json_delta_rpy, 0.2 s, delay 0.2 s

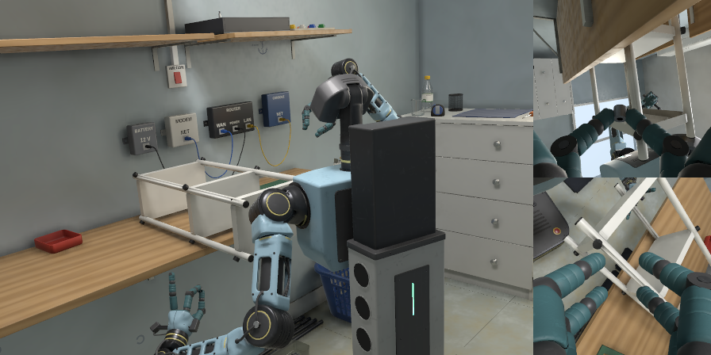R 331 -59 1124, -11 66 -75, 50 69 53, 29, tips 18 -22 131, 19 23 131, -19 22 131, -19 -23 131. L 272 400 727, 65 -59 48, -26 42 87, 112, tips 19 92 115, 19 -92 115, -19 -14 131, -19 10 131. Base. Camera -992 760 1346, 87 -43 -23, -45 -89 -8

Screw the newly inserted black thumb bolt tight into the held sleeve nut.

{"right": {"position": {"x": 0.1, "y": 0.3, "z": -18.0}}, "left": {"position": {"x": 0.5, "y": 0.2, "z": -18.5}}}
